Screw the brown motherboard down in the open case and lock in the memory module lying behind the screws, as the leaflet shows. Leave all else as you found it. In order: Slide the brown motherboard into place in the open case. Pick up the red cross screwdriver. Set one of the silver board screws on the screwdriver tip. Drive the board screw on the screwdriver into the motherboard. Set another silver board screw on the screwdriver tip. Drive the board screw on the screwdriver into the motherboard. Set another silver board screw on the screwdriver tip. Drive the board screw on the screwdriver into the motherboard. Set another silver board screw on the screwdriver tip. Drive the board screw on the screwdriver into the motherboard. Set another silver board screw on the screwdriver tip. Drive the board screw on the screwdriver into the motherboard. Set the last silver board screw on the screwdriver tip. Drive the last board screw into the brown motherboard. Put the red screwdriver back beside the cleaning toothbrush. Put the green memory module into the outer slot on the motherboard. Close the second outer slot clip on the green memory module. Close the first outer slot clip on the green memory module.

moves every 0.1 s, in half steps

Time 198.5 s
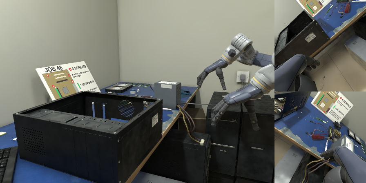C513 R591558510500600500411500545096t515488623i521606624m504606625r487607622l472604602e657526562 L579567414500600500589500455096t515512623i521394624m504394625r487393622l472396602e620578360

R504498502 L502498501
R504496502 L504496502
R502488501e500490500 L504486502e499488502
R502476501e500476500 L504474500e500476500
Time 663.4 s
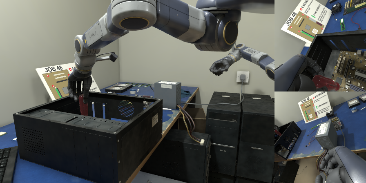C513 R617549560470549418414522545007t517531606i518563608m506544574r490540566l479539559e676540519 L450557455495600495546498411023t515471624i522434625m504432625r487438621l472435609e502482370

hold
hold
hold
Lt506463483
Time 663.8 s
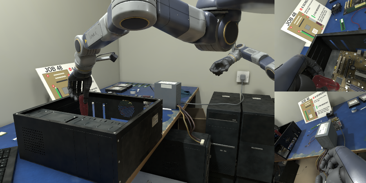C513 R617549560470549418414522545007t517531606i518563608m506544574r490540566l479539559e676539519 L450557455495600495546498411023t515471624i522434625m504432625r487438621l472435609e502482370

Le498524495
Le501536489
L503496499e502524492
L506490501499500502500e502504496
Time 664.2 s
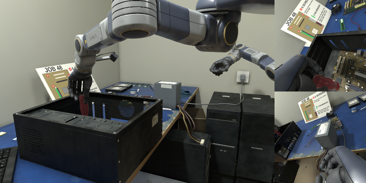C513 R617549560470549418414522545007t517531606i518563608m506544574r490540566l479539559e676540519 L450556455495600495546498411023t516471624i522434625m504432625r487438621l472435609e502487369

L504484502499482502500
L502480501499456502500
L504480502500440500500e494462520
L504480502500430500500e484518514
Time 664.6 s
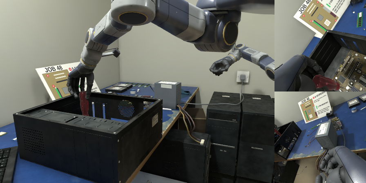C513 R617549560470549418414522545007t517531606i518563608m506544574r490540566l479539559e676540519 L450553456496600492573497432023t516471624i522434625m504432625r487438621l472435609e502480371

L500482500500420500500e474532525
L497484501502412501500e466506548
L497490501502406501500e460492567
L499494502500402500500e456490588
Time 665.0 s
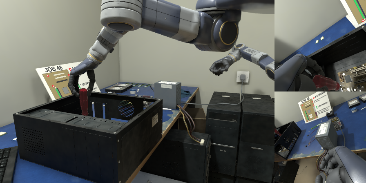C513 R617549560470549418414522545007t517531606i518563608m506544574r490540566l479539559e676540519 L450550456501600493600498494023t516471624i522434625m504432625r487438621l472435609e495483380

L500498500498400499500
L501498498498400499500e466498595
L502500496501400498500e473498594
L500498496501400498500
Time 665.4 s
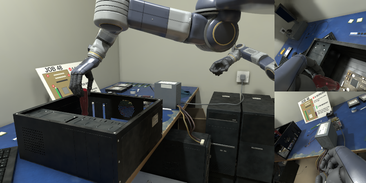C513 R617549560470549418414522545007t517531606i518563608m506544574r490540566l479539559e676540519 L449550456506600496576498564023t516471624i522434625m504432625r487438621l472435609e488482399

L502500496499402497500e484512582
L502506496499402497500e493492582
L502510496498402499500e498492578
L502514496500418500500e499498563
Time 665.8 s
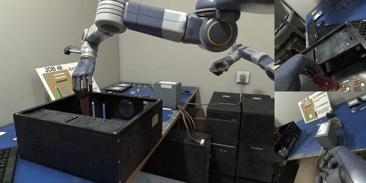C513 R617549560470549418414522545007t517531606i518563608m506544574r490540566l479539559e676540519 L449552456508600501513498599023t516471624i522434625m504432625r487438621l472435609e486482415

L502516496500456500500e500500538
L502512496
L502508496
L503506499e500502509
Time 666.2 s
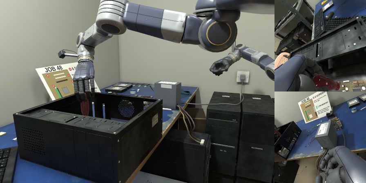C513 R617549560470549418414522545007t517531606i518563608m506544574r490540566l479539559e676540519 L449555456508600502501498600023t516471624i522434625m504432625r487438621l472435609e486483420

Le502496510
hold
hold
hold
L504500497
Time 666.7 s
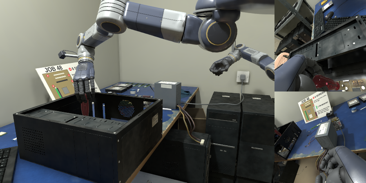C513 R617549560470549418414522545007t517531606i518563608m506544574r490540566l479539559e676540519 L449556456508600502501498600023t516471624i522434625m504432625r487438621l472435609e486482420

L504502497
L503504499
L501504498
L501502498
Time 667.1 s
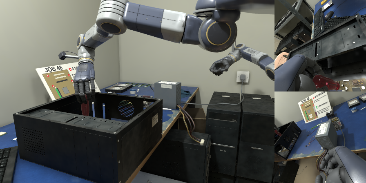C513 R617549560470549418414522545007t517531606i518563608m506544574r490540566l479539559e676540519 L449557456508600502501498600023t516471624i522434625m504432625r487438621l472435609e486482420

L503500499
L503500499
hold
hold
L504500497502536501500
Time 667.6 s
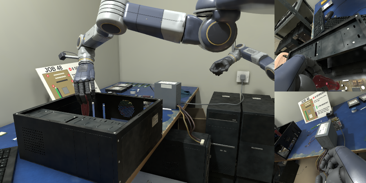C513 R617549560470549418414522545007t517531606i518563608m506544574r490540566l479539559e676540519 L449557456508600502501498600023t516471624i522434625m504432625r487438621l472435609e486483420

L504502497502574501500e500494457
L504500497500586500500
L504500497500586500500e503498447
L503502499500588500500e505508435
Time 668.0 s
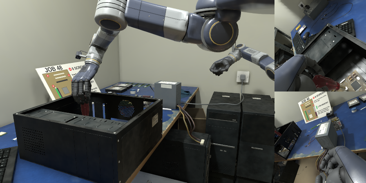C513 R617549560470549418414522545007t517531606i518563608m506544574r490540566l479539559e676540519 L449557456508600498558498581023t516471624i522434625m504432625r487438621l472435609e487480409

L503502499500586500500
L504500500500586500500
L504500500500586500500
L504502497502586501500
